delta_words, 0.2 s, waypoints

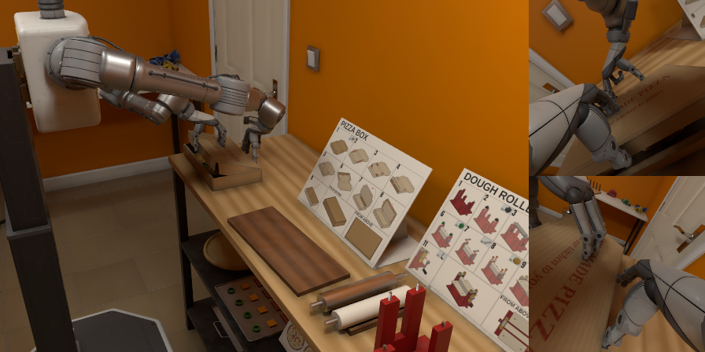R -56 767 1728, -19 98 -10, -29 4 96, 100, tips 9 -7 133, 25 108 136, 7 109 135, -10 44 71. L -197 722 1719, 8 100 4, -89 9 -44, 80, tips 10 1 133, 25 -96 136, 6 -96 135, -11 -95 131. Base. Camera 810, 0 44 90, 100 0 0

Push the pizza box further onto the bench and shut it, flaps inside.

R left 1 tipaway 0 close 1t500501500i500499500m501500500r500500500 L right 3 down 4 away 2 tipright 1 close 19t501484501i500503500m500502500r500503500 B500500500
